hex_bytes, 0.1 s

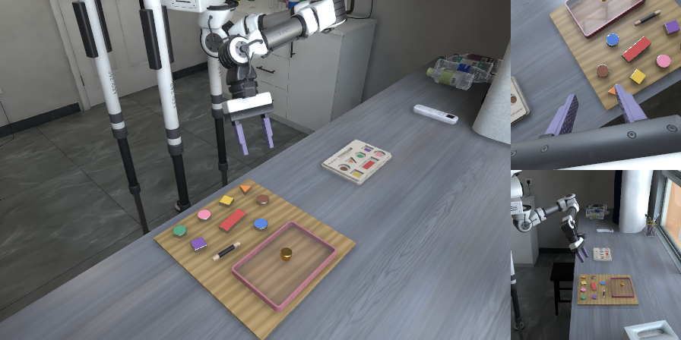R 4 454 713, 22 87 -44, -90 1 -44, 58. Base. Camera 1362, 0 59 81, 100 0 0

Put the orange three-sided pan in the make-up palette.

7CC85B8797FA8337FE797800800800
